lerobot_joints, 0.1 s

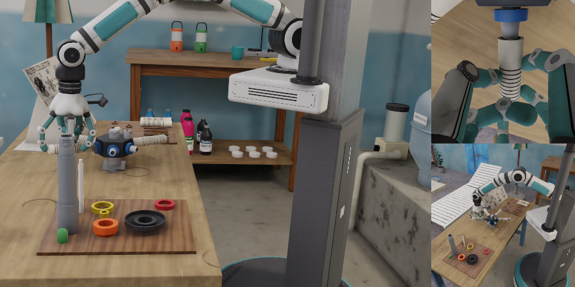R joints -50 57 70 0 50 -52, 493 519 74, 2 2 -100, -20 98 2, 59, tips 0 -14 144, 39 -7 146, 15 28 147, -40 54 144, 20 7 93. Torso joints 667. Base. Camera -482 1527 482, 44 -85 -27, -88 -47 6
{"j1.pos": -50.0, "j2.pos": 57.4, "j3.pos": 70.1, "j4.pos": 0.1, "j5.pos": 50.5, "j6.pos": -51.8, "grip.pos": 38, "thumb_x.pos": 0.0, "thumb_y.pos": -13.9, "thumb_z.pos": 143.7, "index_x.pos": 38.6, "index_y.pos": -7.0, "index_z.pos": 145.5, "middle_x.pos": 15.1, "middle_y.pos": 28.0, "middle_z.pos": 147.0, "ring_x.pos": -39.8, "ring_y.pos": 54.3, "ring_z.pos": 144.2, "little_x.pos": 19.8, "little_y.pos": 6.7, "little_z.pos": 93.1, "t1.pos": 667.5, "forward.pos": 0.0, "left.pos": 0.0, "turn_left.pos": 0.0}

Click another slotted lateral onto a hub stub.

{"j1.pos": -49.7, "j2.pos": 55.7, "j3.pos": 74.2, "j4.pos": -0.1, "j5.pos": 50.0, "j6.pos": -52.1, "grip.pos": 29, "thumb_x.pos": 0.0, "thumb_y.pos": -25.0, "thumb_z.pos": 151.4, "index_x.pos": 31.7, "index_y.pos": -18.6, "index_z.pos": 147.7, "middle_x.pos": 8.6, "middle_y.pos": 16.3, "middle_z.pos": 142.4, "ring_x.pos": -32.5, "ring_y.pos": 40.2, "ring_z.pos": 144.6, "little_x.pos": 19.8, "little_y.pos": 6.6, "little_z.pos": 92.8, "t1.pos": 667.4, "forward.pos": -0.1, "left.pos": -0.1, "turn_left.pos": 0.0}
